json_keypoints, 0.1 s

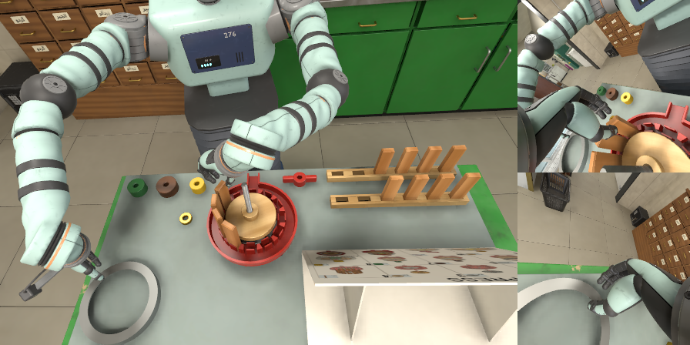R 612 -348 59, 24 17 -96, -78 -55 -29, 31, tips 13 17 105, 20 61 105, 6 61 105. L 512 -40 176, -4 -2 -100, 58 82 -4, 21, tips 12 -22 105, 20 -56 106, 6 -56 105. Base. Camera 892 25 686, -60 2 -80, 15 98 -8
{"right": {"points": [583.2, -368.1, 174.0, 631.5, -333.8, 66.6, 591.5, -361.8, 51.7], "thumb": [12.7, 17.3, 104.6], "index": [20.2, 61.0, 105.3], "middle": [5.6, 61.0, 105.1]}, "left": {"points": [516.9, -38.5, 296.1, 523.6, -23.8, 175.5, 500.3, -57.0, 177.0], "thumb": [12.0, -22.4, 104.6], "index": [19.7, -55.5, 105.9], "middle": [5.5, -55.8, 105.5]}, "base": [0.0, 0.0, 0.000]}

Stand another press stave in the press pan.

{"right": {"points": [583.1, -367.3, 174.3, 631.3, -333.2, 66.8, 591.5, -361.1, 52.1], "thumb": [12.5, 16.9, 104.5], "index": [20.2, 61.3, 105.3], "middle": [5.6, 60.9, 105.1]}, "left": {"points": [512.4, 1.2, 315.6, 517.5, 19.2, 194.9, 497.8, -21.8, 196.6], "thumb": [12.1, -21.2, 104.6], "index": [19.8, -58.9, 105.9], "middle": [5.5, -58.7, 105.5]}, "base": [0.0, -0.2, 0.000]}
